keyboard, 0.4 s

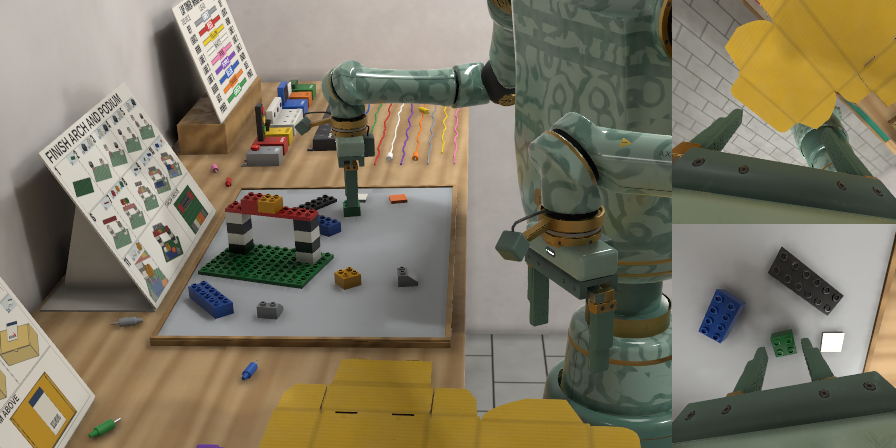R -10 688 1847, -1 100 0, -4 0 100, 48. L 224 567 1040, 0 100 0, -35 0 94, 110. Base. Camera 736, -2 37 93, 100 6 0

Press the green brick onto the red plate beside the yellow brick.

R> f14
